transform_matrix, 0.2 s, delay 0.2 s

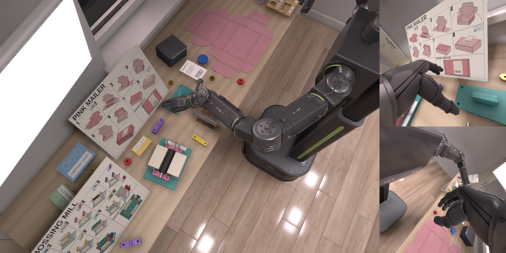R 303 -85 372, 0 -1 -100, -13 99 -1, 22, tips 13 22 105, 20 57 106, 5 57 105, -8 34 56, -18 33 50. L 590 457 102, 33 -14 -93, -72 -68 -15, 81, tips 12 10 103, 20 -89 104, 6 -89 106, -8 -34 55, -18 -33 50. Base. Camera 256 904 1178, 19 -34 -92, -85 -53 2
right matrix: -0.992 -0.127 -0.002 0.303 -0.127 0.992 -0.007 -0.085 0.003 -0.006 -1.000 0.372; gripper: 0.022; thumb: 0.013 0.022 0.105; index: 0.020 0.057 0.106; middle: 0.005 0.057 0.105; ring: -0.008 0.034 0.056; little: -0.018 0.033 0.050
left matrix: 0.616 -0.717 0.326 0.590 -0.718 -0.681 -0.142 0.457 0.324 -0.147 -0.935 0.102; gripper: 0.081; thumb: 0.012 0.010 0.103; index: 0.020 -0.089 0.104; middle: 0.006 -0.089 0.106; ring: -0.008 -0.034 0.055; little: -0.018 -0.033 0.050
base: 0.000 0.000 0.000

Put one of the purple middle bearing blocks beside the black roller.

right matrix: -0.992 -0.127 -0.002 0.303 -0.127 0.992 -0.005 -0.085 0.003 -0.005 -1.000 0.372; thumb: 0.013 0.023 0.105; index: 0.020 0.056 0.106; middle: 0.005 0.057 0.106
left matrix: 0.822 -0.355 0.445 0.602 -0.360 -0.930 -0.077 0.511 0.441 -0.097 -0.892 0.091; ring: -0.009 -0.034 0.055; little: -0.017 -0.033 0.050
